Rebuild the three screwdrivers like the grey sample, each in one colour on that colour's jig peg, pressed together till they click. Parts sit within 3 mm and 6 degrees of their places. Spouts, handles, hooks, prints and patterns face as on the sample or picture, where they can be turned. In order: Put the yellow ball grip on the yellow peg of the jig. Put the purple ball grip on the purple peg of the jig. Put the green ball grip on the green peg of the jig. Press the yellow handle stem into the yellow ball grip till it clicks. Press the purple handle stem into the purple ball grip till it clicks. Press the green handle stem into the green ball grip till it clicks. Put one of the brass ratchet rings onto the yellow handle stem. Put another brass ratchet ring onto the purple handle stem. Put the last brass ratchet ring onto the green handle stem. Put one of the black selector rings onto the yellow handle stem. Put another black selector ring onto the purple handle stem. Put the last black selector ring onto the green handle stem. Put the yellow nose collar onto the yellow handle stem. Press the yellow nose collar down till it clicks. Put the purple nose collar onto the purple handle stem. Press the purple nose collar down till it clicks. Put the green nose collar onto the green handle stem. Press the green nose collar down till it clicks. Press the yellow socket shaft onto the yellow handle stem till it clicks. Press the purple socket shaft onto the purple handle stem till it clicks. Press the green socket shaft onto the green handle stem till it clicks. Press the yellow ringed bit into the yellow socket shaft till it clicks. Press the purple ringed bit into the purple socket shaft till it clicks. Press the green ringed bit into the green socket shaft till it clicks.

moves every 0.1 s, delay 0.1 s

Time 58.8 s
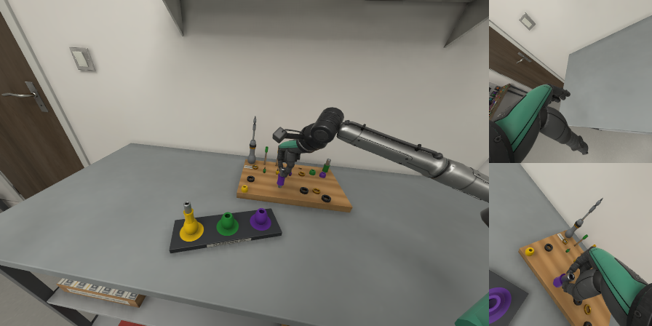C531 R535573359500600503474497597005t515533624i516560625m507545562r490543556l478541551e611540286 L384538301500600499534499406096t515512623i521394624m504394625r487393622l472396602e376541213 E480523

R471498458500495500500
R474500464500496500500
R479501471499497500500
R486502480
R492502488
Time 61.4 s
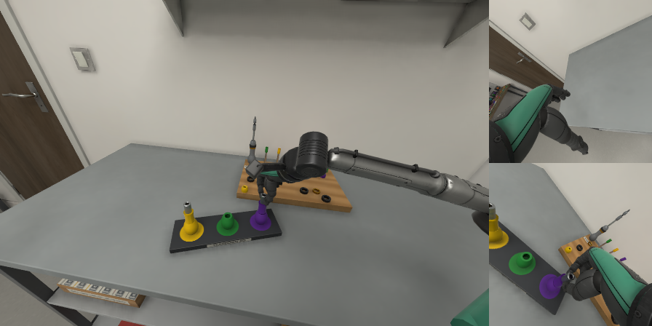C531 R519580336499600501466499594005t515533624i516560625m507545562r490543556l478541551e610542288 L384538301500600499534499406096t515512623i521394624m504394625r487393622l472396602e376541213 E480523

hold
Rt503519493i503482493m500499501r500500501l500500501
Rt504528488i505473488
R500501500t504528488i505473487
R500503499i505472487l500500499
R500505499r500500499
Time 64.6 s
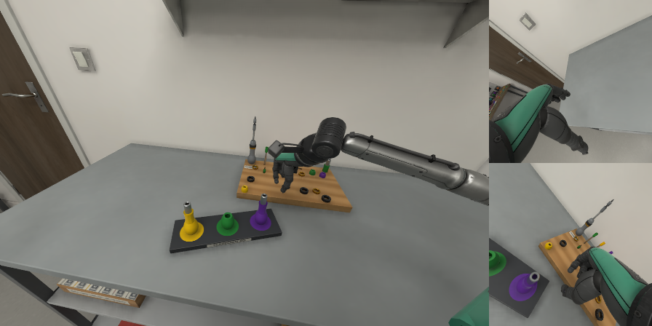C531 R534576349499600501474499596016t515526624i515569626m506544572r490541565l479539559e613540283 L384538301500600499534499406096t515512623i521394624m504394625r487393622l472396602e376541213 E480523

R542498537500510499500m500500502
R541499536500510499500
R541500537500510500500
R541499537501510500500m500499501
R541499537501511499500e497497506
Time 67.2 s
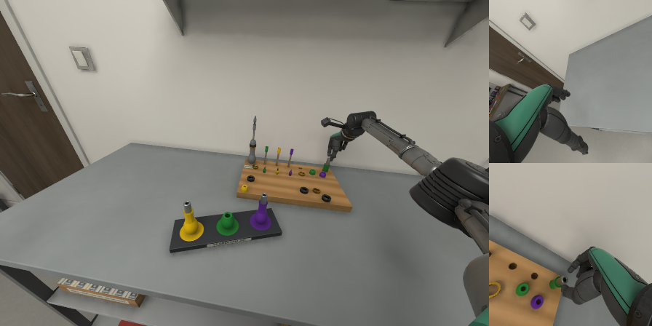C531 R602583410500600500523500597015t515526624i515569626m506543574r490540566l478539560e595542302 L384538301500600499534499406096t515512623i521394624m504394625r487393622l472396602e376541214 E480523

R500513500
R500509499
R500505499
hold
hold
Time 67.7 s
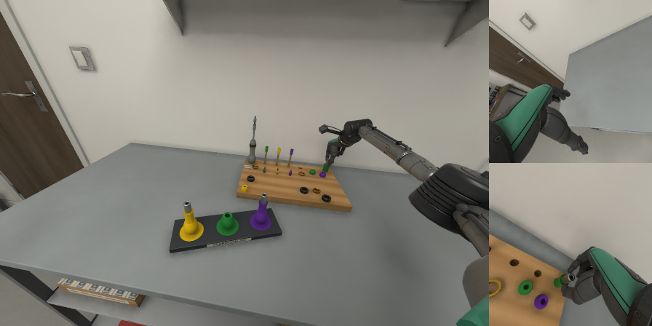C531 R602589409500600500523500597015t515526624i515569626m506543574r490540566l478539560e595544301 L384538301500600499534499406096t515512623i521394624m504394625r487393622l472396602e376541213 E480523

hold
R500500501t501504501i500494500
hold
Rt500504500i500494500
Rt500505500i500494500
Rt500505500i501494500
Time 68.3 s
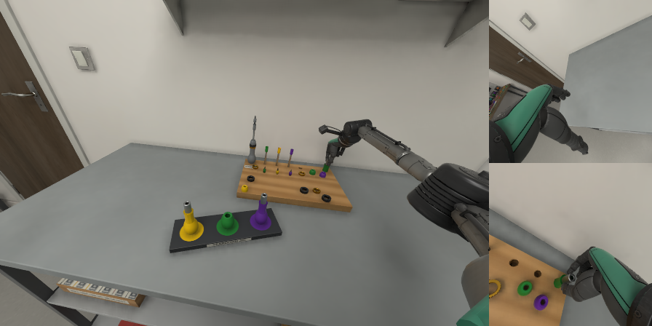C531 R602589410500600500523500597008t515530625i516562626m506543574r490540566l478539560e595544301 L384538301500600499534499406096t515512623i521394624m504394625r487393622l472396602e376541213 E480523

Rt500505500i501493500
Rt500504498i500495498
Rt501508497i501491496m500500498r500501498l501500498
R500497500t501513496i502488495m500500497r500500497
R500491500i502489496m500500497r500500497l501500497
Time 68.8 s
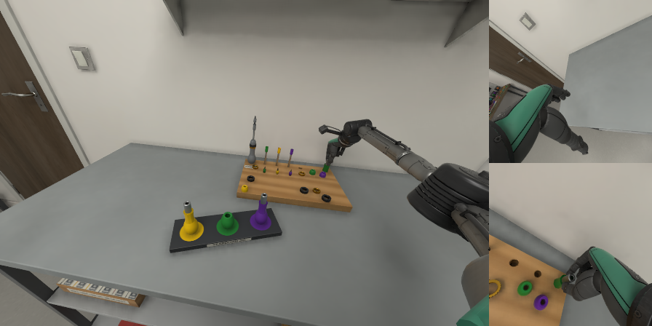C531 R602589410500600500523500597005t515531625i516559626m506543574r490540565l479539559e595544301 L384538301500600499534499406096t515512623i521394624m504394625r487393622l472396602e376541214 E480523

R499482499500499500500m500500497r500500497
R495477496500498500500m500500497r500500497l501500497
R485476489500497500500m500500497r500500497
R475479481500495500500e521493484
R465483474500493500500t502512496m500500497r500501497l500500498
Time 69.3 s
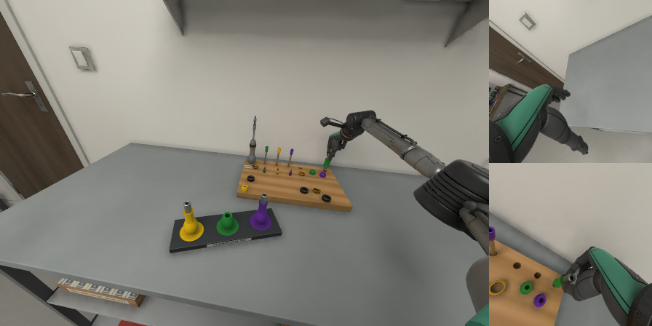C531 R599580408500600500521500598005t515532624i516559625m506544569r490540561l479539555e597542300 L384538301500600499534499406096t515512623i521394624m504394625r487393622l472396602e376541213 E480523

R459487469500492501500
R456490467499490501500m500500497r500501498l500501498
R456491467499489501500
R455493467500488500500m500500497r499501498l500501499
R455494467500488500500
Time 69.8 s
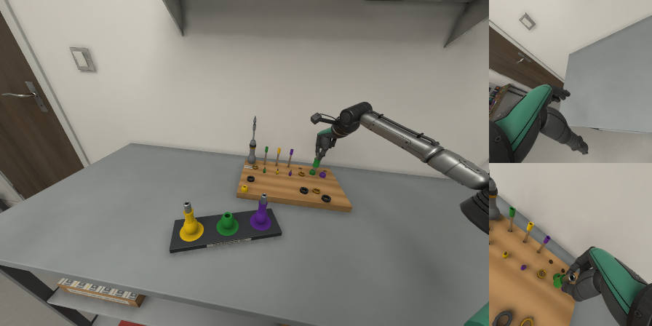C531 R578573393500600501505499600005t515532624i516559625m506544565r490541558l479540552e608540290 L384538301500600499534499406096t515512623i521394624m504394625r487393622l472396602e376541214 E480523

R455494467499487501500
R455495467499487501500m500501499r500502499l500501499
R455496467499487501500
R455497467500486501500e502495498
R455497467500486501500e500496500
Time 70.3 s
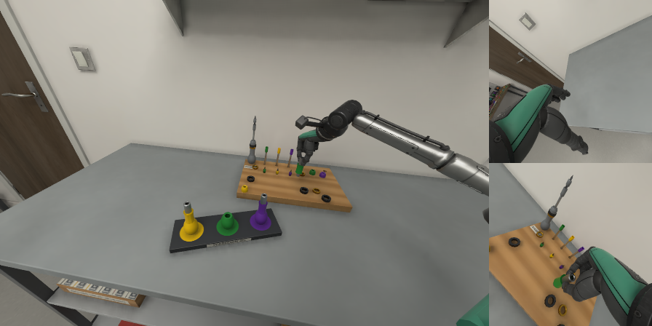C531 R554571375500600501482499598005t515532624i516559625m506545563r490543556l478541551e611540286 L384538301500600499534499406096t515512623i521394624m504394625r487393622l472396602e376541214 E480523

R456496467500486500500
R455497467499487500500
R455498468499487501500
R455499468500488501500
R456499467500488501500
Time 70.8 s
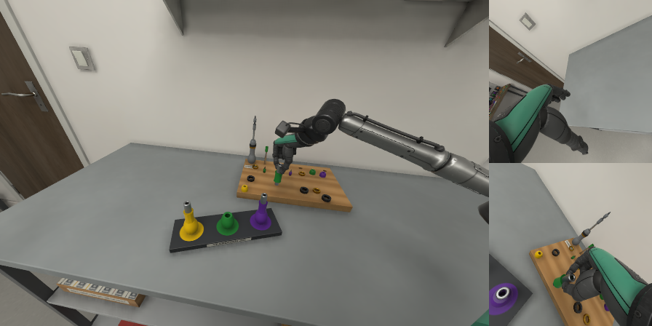C531 R531569358499600502459498591005t515532624i516559625m506545563r490543556l478542551e610539288 L384537301500600499534499406096t515512623i521394624m504394625r487393622l472396602e376541214 E480523

R456499467500489500500
R456500467500490500500
R456502468500491501500e480501518
R458503469500492501500e478499518
R463504473500494500500
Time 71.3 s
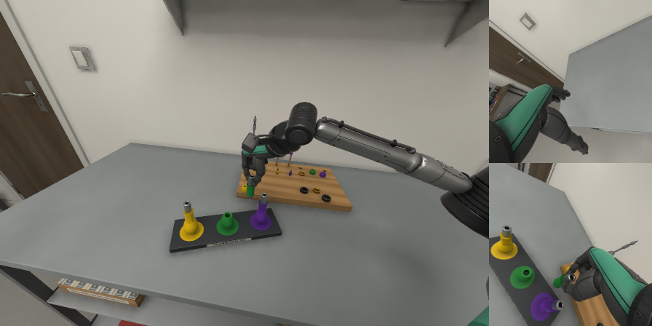C531 R507570341499600502442498581005t515532624i516559625m506545563r490543556l478542551e602541296 L384538301500600499534499406096t515512623i521394624m504394625r487393622l472396602e376541214 E480523

R471506478500496500500
R481507485
R490507492499499501500
R497505497
hold
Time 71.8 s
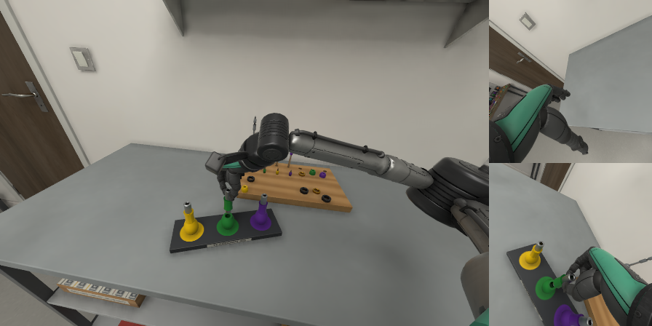C531 R493573331498600501437498577005t515532624i516559625m506545563r490543556l478542551e593542302 L384538301500600499534499406096t515512623i521394624m504394625r487393622l472396602e376541213 E480523

hold
hold
hold
R500500500
R500502501501500499500
R501504501
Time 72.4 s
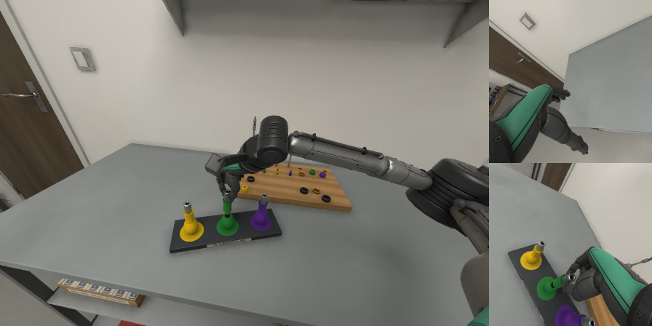C531 R493574331498600501437498577005t515532624i516559625m506545563r490543556l478542551e593542302 L384538301500600499534499406096t515512623i521394624m504394625r487393622l472396602e376541213 E480523

R501504500
R500504500
R500505500
R500505500
R500505499
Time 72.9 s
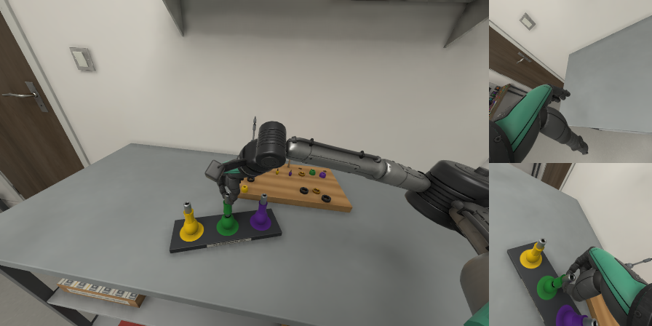C531 R493576331499600502437498577005t515532624i516559625m506545563r490543556l478542551e593543302 L384538301500600499534499406096t515512623i521394624m504394625r487393622l472396602e376541213 E480523

R500505499
R500505500
R500504500
R500504500
R500504499
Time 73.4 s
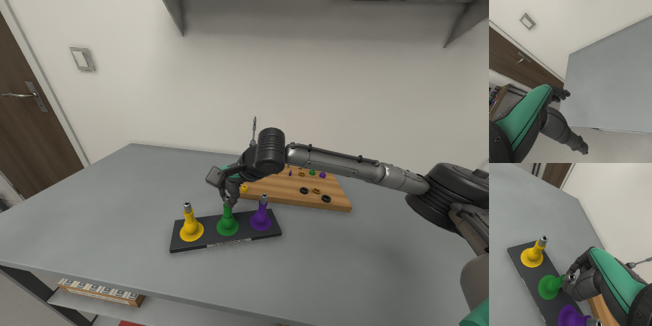C531 R493579331499600502437498577005t515532624i516559625m506545563r490543556l478542551e594544302 L384538301500600499534499406096t515512623i521394624m504394625r487393622l472396602e376541213 E480523

hold
hold
hold
Rt503519494i503482493m500500501r500500501l500500501
Rt504528488i505473487
R500501500t504529488i505472487
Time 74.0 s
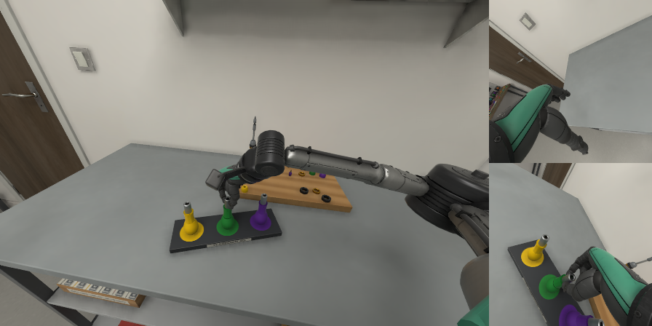C531 R493580331499600502437498577005t516532624i516559625m506545563r490543556l478542551e594544302 L384538301500600499534499406096t515512623i521394624m504394625r487393622l472396602e376541213 E480523

R500503500r500500499l501500500
R500505500m500500499
R501506500
R501508500
R500510500
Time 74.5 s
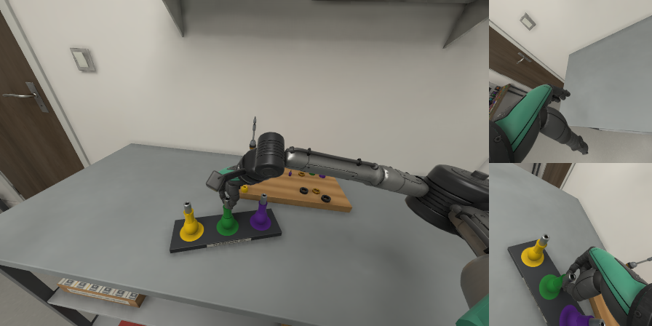C531 R493581331498600503437497577004t516533624i516559625m506545563r490543556l478542551e594545302 L384538301500600499534499406096t515512623i521394624m504394625r487393622l472396602e376541214 E480523

R500511501499500499500
R501513501
R501513500
hold
hold
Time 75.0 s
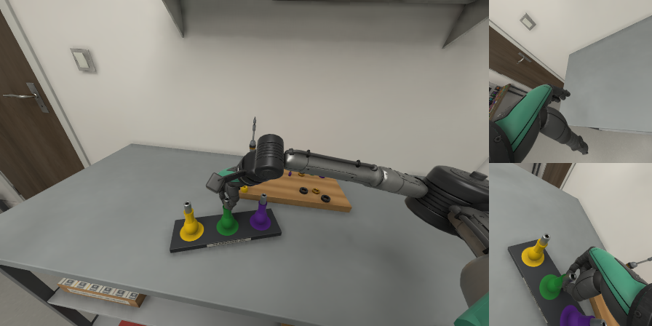C531 R493581332498600503437497577003t516534624i516559625m506545563r490543556l478542551e594545303 L384538301500600499534499406096t515512623i521394624m504394625r487393622l472396602e376541214 E480523

Rt501524491i504475489
Rt501519494i503483494m500500501
Rt500501501i499505502m500500502r500499501
Rt500478503i498532502m500499507r500498503l500500501
Rt498461501i498538500m500499509r500499505l501498505
Rt498462500i499533498r500498507l500499504
R500502501t500476497i500519496m500500503r500499506l501498506
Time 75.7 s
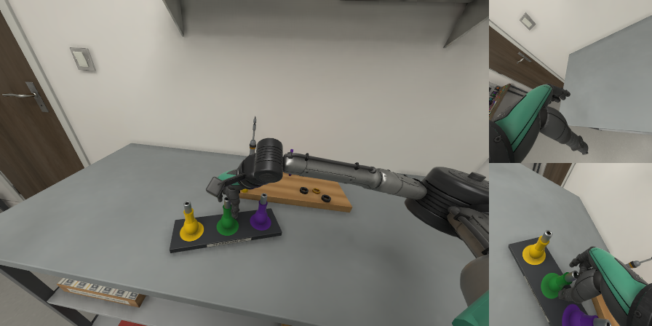C531 R493584331499600502437498577047t514506627i515592627m507543568r490541560l479540554e594546302 L384538301500600499534499406096t515512623i521394624m504394625r487393622l472396602e376541213 E480523

Rt501488497m500500504r500499505l500499504
Rt501493498m500500505r500500502
Ri500503499m500500503r500500501
Rl500500501
hold
hold
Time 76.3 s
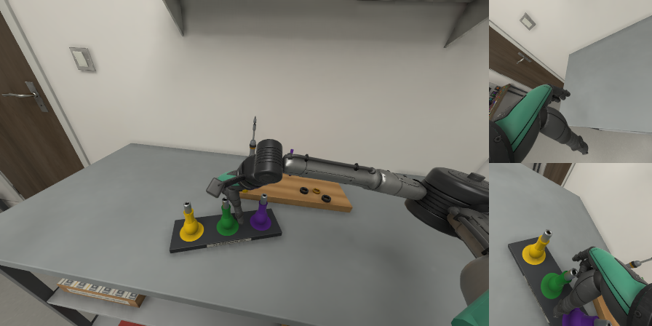C531 R493584331499600502437498577071t515488623i515605624m506543574r490540566l478539560e594546302 L384538301500600499534499406096t515512623i521394624m504394625r487393622l472396602e376541213 E480523

R500496500t500507501i500497501
R501491500t500513501i500492501
R506486500t500514500i500488501
R513484500500499500500t500512495i500488498
R525486503499498501500t500511489i500488490
R536488507499497501500t501512484i501487483
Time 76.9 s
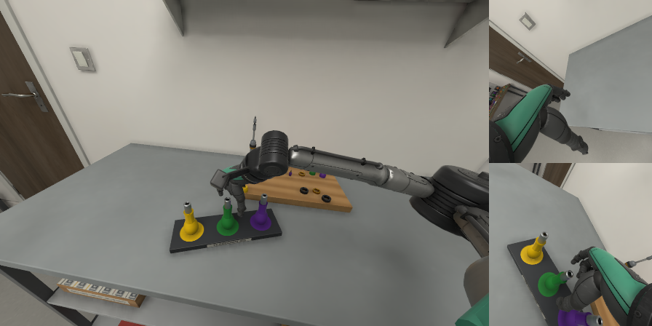C531 R496579331499600502436498577049t515504623i515592625m506543574r490540566l478539560e596544300 L384538301500600499534499406096t515512623i521394624m504394625r487393622l472396602e376541213 E480523

R545492512499496501500t501510487i501489485
R550493517498495501500t499502497i500498498
R552495520498495501500t500507498i500495501m500500498r500500498l501500498
R552497521498495501500t500502498i500497498m500501500r499500500l501500500
R551499523498494502500i501498496m500500501r500500501
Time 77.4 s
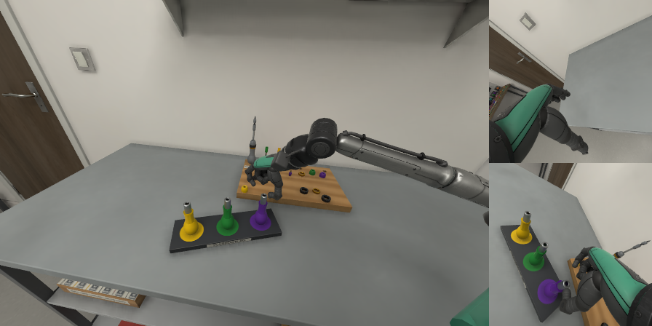C531 R522575339497600499430499571026t516518608i516576611m507543573r490540565l479539559e615540280 L384538301500600499534499406096t515512623i521394624m504394625r487393622l472396602e376541213 E480523

R551501524498493502500t500500499i500500498r500500501l500500501
R550503525498493501500t501503499i501495498m500500499
R549505526497494501500t501508498i502490497m500500497r500500497l500500498
R548507528497494501500t501500500i500499500m499500500r500501500l500500499
R547509528498494500500i499504502m500500501r500500501l500500501
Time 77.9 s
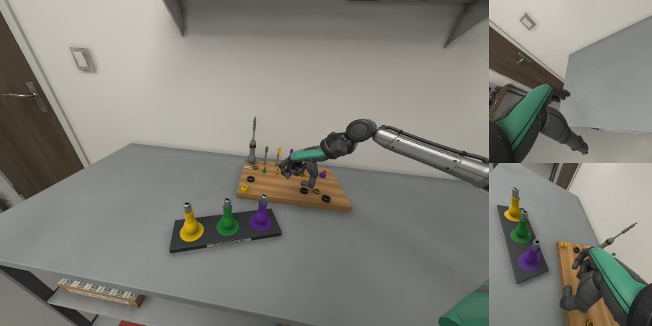C531 R546576350494600494423499564020t516522606i517570606m507544573r490540565l479539559e619538273 L384538301500600499534499406096t515512623i521394624m504394625r487393622l472396602e376541214 E480523

R545514529498494500500t500496501i499506502l500500501
R544518529498494500500
R539525528499495500500
R533531526499496500500e488506520
R522534520499497500500
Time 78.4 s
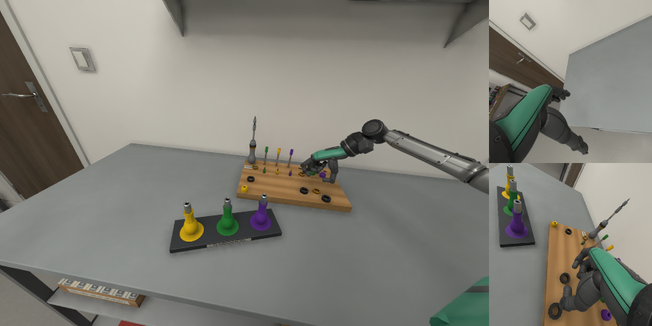C531 R571586367493599489416500554024t517520606i517574608m506544574r490540566l479539560e614542282 L384538301500600499534499406096t515512623i521394624m504394625r487393622l472396602e376541213 E480523

R512530513500498500500
R506525505
R502515502
R501507500
hold
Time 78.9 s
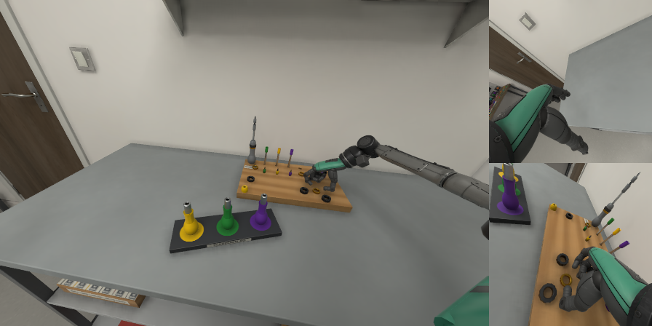C531 R576599371493599488415500552024t517520606i517574608m506544574r490540566l479539560e611544285 L384538301500600499534499406096t515512623i521394624m504394625r487393622l472396602e376541213 E480523

hold
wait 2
R500500500
R500502500
R500504500
R500505500
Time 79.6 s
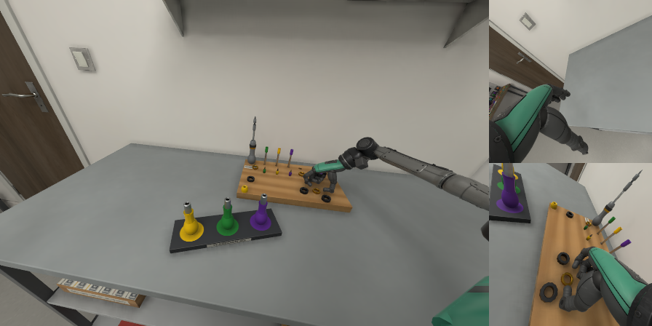C531 R576600371493599488415500552024t517520606i517574608m506544574r490540566l479539560e611544285 L384538301500600499534499406096t515512623i521394624m504394625r487393622l472396602e376541213 E480523

R500505500
R500505500
R500505499
R500505499
R500505500
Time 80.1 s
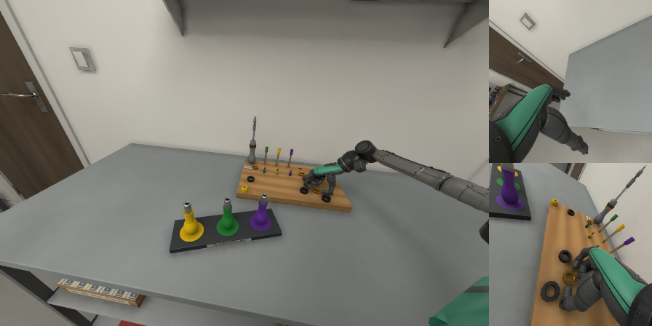C531 R576603371493599488415500552024t517520606i517574608m506544574r490540566l479539560e611545285 L384538301500600499534499406096t515512623i521394624m504394625r487393622l472396602e376541213 E480523

R500505500
R500505500
R500500500
hold
hold
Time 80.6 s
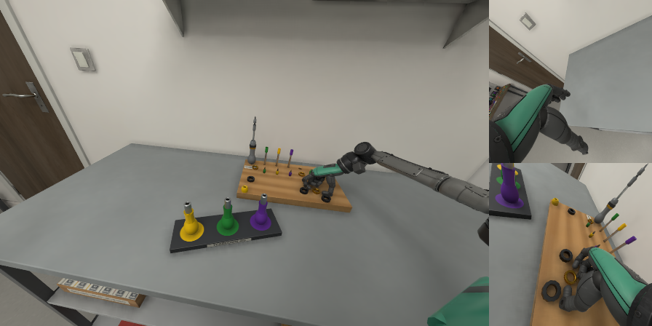C531 R576603371493599488415500552024t517520606i517574608m506544574r490540566l479539560e611545286 L384538301500600499534499406096t515512623i521394624m504394625r487393622l472396602e376541214 E480523

hold
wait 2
Rt500504500i500495500
R501501500
Ri500495500
Rt500503500i500495500
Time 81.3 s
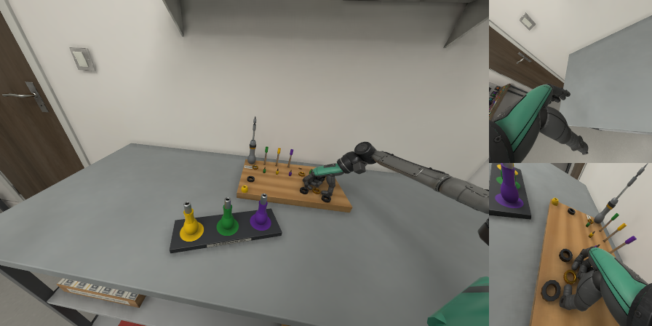C531 R576603371493599488415500552019t517522606i517570607m506544574r490540566l479539560e611545286 L384538301500600499534499406096t515512623i521394624m504394625r487393622l472396602e376541214 E480523

Ri501495500
Rt500503500i500495500
Rt500499500i500499500
R500500500t500501500i500498499r500500499
R500497500t500504499i501496498m500500497r500500497l501500497
R498491500t500506499i501495498
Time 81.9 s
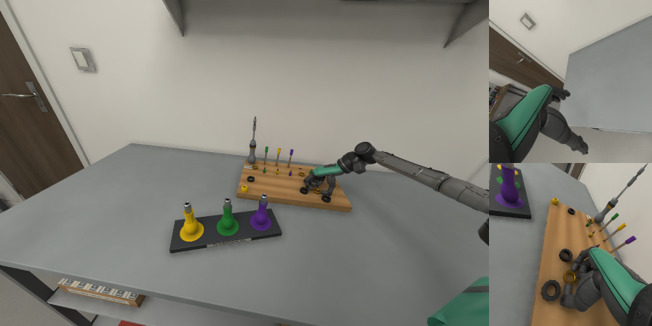C531 R576603371493599488415500552015t517524606i517565607m507544574r490540566l479539559e611545286 L384538301500600499534499406096t515512623i521394624m504394625r487393622l472396602e376541213 E480523

R492483499t500504499i501496499m500500497r500500497
R483478498500499500500t500502499m500500497r500500497l501500497
R470477495i500496499m500500497r500500497
R459478492m500500497l500501498
R452480489r500501498
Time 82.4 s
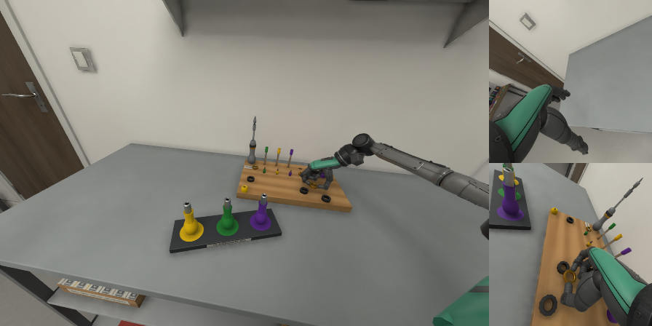C531 R569595370493599488414500551014t517526606i518566608m507544569r490540561l479539555e611544285 L384538301500600499534499406096t515512623i521394624m504394625r487393622l472396602e376541214 E480523

R449481486500499501500
R448483483
R448484482500499500500
R448485481500498500500e492497510
R448486481e491497511
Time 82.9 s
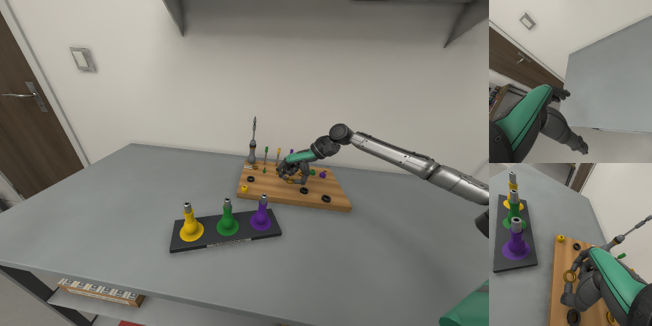C531 R540585362494599488413500550014t517526606i517566608m507544567r490541559l479540554e609543288 L384538301500600499534499406096t515512623i521394624m504394625r487393622l472396602e376541213 E480523

R448486480500499501500e489499512
R449488478e487499514
R449488478500499501500
R449489477
R449488476500498500500
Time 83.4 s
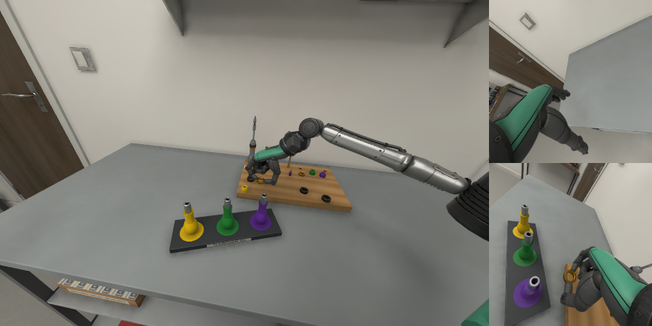C531 R515579352493599488413500549014t517526606i517566608m507544567r490541559l479540554e603542294 L384538301500600499534499406096t515512623i521394624m504394625r487393622l472396602e376541214 E480523

R450490475
R450490474
R451491473500499501500e472495518
R452494472e470494517
R453495472e468495516
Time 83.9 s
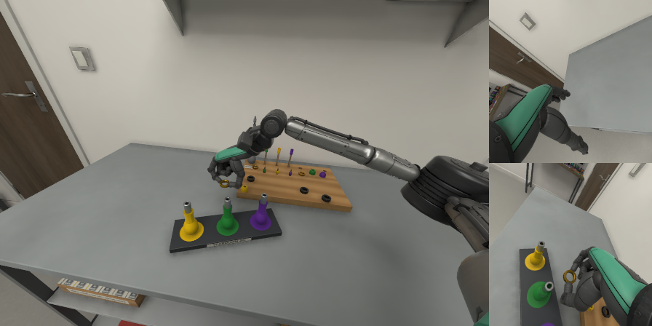C531 R488573339494599488412500547014t517526606i517566608m507544567r490541559l479540554e590541304 L384538301500600499534499406096t515512623i521394624m504394625r487393622l472396602e376541214 E480523

R460499474
R468502477500499500500
R480505484
R490506491
R497505496
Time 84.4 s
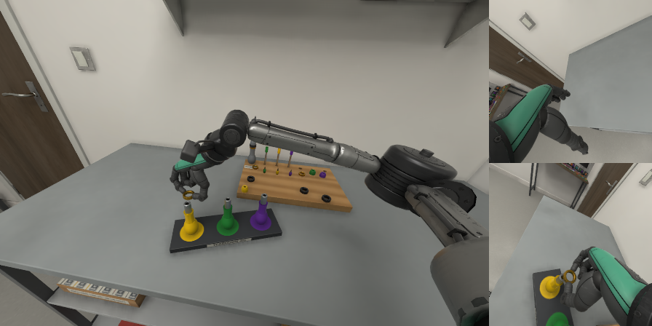C531 R469574327494599488411500546014t517526606i517566608m507544567r490541559l479540554e577540311 L384538301500600499534499406096t515512623i521394624m504394625r487393622l472396602e376541214 E480523

hold
hold
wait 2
R500500500
R501502500
R501503501
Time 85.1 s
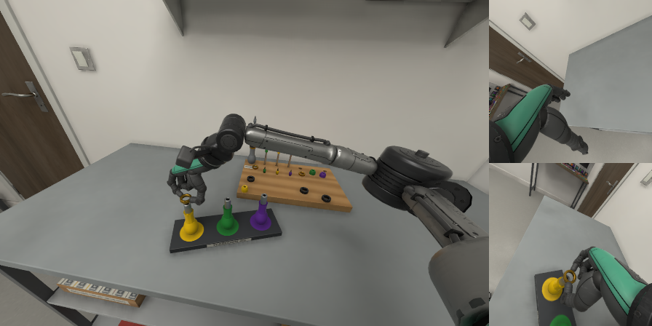C531 R468575326494599488411500546014t517526606i517566608m507544567r490541559l479540554e576541311 L384538301500600499534499406096t515512623i521394624m504394625r487393622l472396602e376541213 E480523

R500504501499500499500
R500505500
R500506499500500500500
R500505499
R500505500
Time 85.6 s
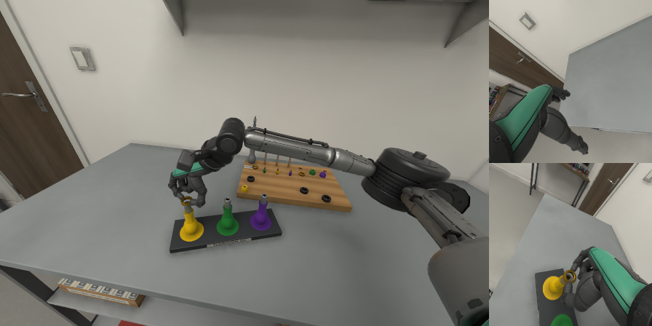C531 R468578326494599487411501546014t517526606i517566608m507544567r490541559l479540554e576542311 L384538301500600499534499406096t515512623i521394624m504394625r487393622l472396602e376541213 E480523

R500505500
R500506500
R501506500
R501505500
R500505500
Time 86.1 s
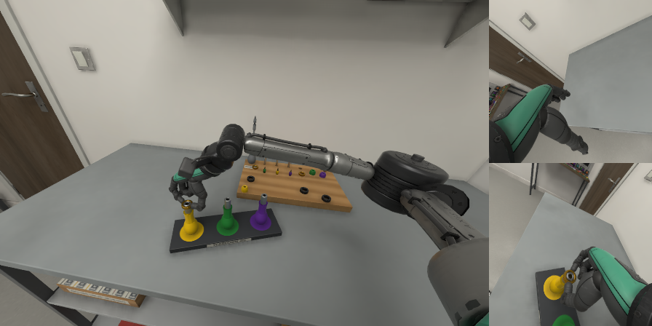C531 R468581326494599487411501546014t517526606i517566608m507544567r490541559l479540554e576543311 L384538301500600499534499406096t515512623i521394624m504394625r487393622l472396602e376541213 E480523

R500505499
R500505499
R500505500
R500505500
R500505500
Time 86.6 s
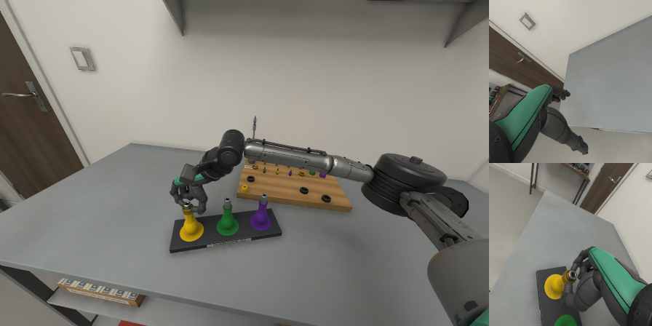C531 R468584326494599487411501546014t517526606i517566608m507544567r490541559l479540554e576544311 L384538301500600499534499406096t515512623i521394624m504394625r487393622l472396602e376541213 E480523

R500504500
hold
hold
hold
Rt500501499i501498499
Rt500499500i500499500
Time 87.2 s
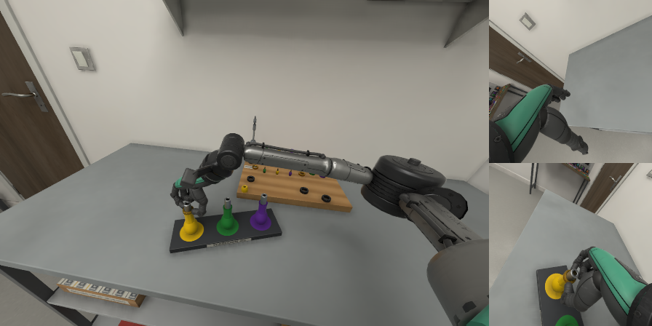C531 R468585326494599487411501546014t517526606i517566608m507544567r490541559l479540554e576545310 L384538301500600499534499406096t515512623i521394624m504394625r487393622l472396602e376541213 E480523

Ri500501500
Rt500498500i500502500
Rt500498500i500502500
Rt499497500i499503499
Rt499495500i499506499m500500503r500500502l500500502
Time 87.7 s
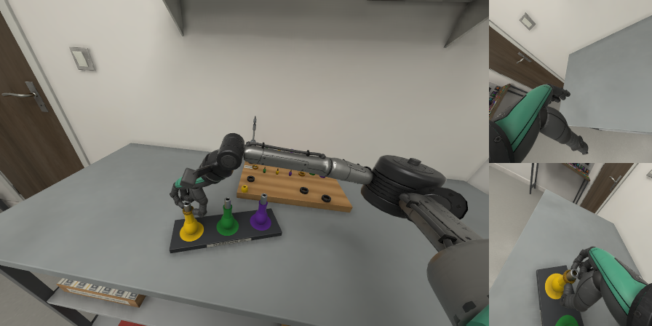C531 R468585326494599487411501546017t517524606i517568608m507544567r490541559l479540554e576545310 L384538301500600499534499406096t515512623i521394624m504394625r487393622l472396602e376541213 E480523

Rt499497500m500500505l500499503
Rt500498500m500500505l500498503
Rm500500504r500500502l500499503
R500498500
R500494500r500500502
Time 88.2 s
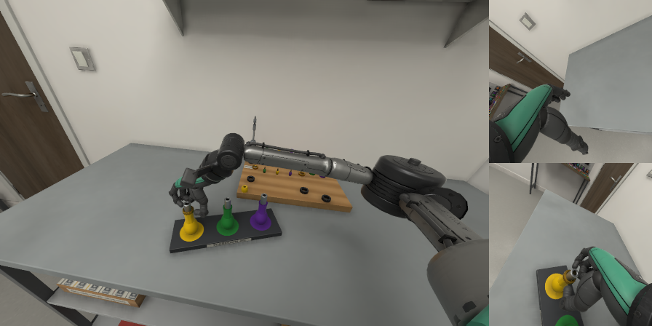C531 R468585326494599487411501546024t517520606i516574607m507543573r491540562l479538558e576545310 L384538301500600499534499406096t515512623i521394624m504394625r487393622l472396602e376541213 E480523

R503487501r500500502l500501501
R507480505500501500500e505489499
R516480512500502500500r499500502
R528485520500503500500
R538491527500504500500r500500501
